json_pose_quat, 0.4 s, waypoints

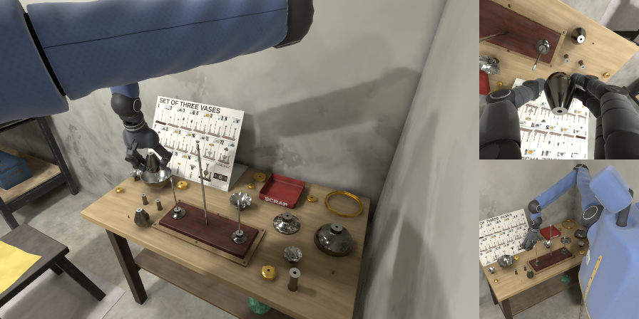R 435 -601 974, 22 -18 -96, 71 70 3, 46, tips 0 -35 176, 15 31 178, -15 36 178. Base. Camera -375 -378 1493, 67 -50 -54, -61 -79 -2
{"arm": {"position": [0.435, -0.601, 0.974], "rotation": [0.137, 0.382, 0.913, -0.041], "gripper": 0.046, "thumb": [0.000, -0.035, 0.176], "index": [0.015, 0.031, 0.178], "middle": [-0.015, 0.036, 0.178]}, "base": [0.000, 0.000, 0.000]}

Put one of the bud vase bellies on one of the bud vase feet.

{"arm": {"position": [0.400, -0.652, 0.976], "rotation": [0.133, 0.414, 0.899, -0.046], "gripper": 0.032, "thumb": [0.000, -0.024, 0.173], "index": [0.015, 0.022, 0.175], "middle": [-0.015, 0.027, 0.176]}}
